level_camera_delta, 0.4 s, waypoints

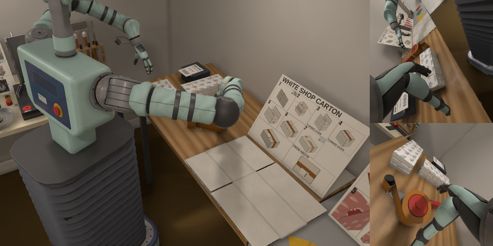R 151 881 1164, 0 100 1, -13 -1 99, 81, tips 13 -31 89, 18 110 90, 3 111 91. L -213 841 1448, -10 99 10, -75 -14 65, 81, tips 13 10 103, 18 -89 104, 3 -90 105. Base. Camera 997, 0 64 77, 100 0 0

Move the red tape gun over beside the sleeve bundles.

R501500497500500500500t500500500m500499500 L501499497500500500500t500500500i500499500m500501500 B513521509
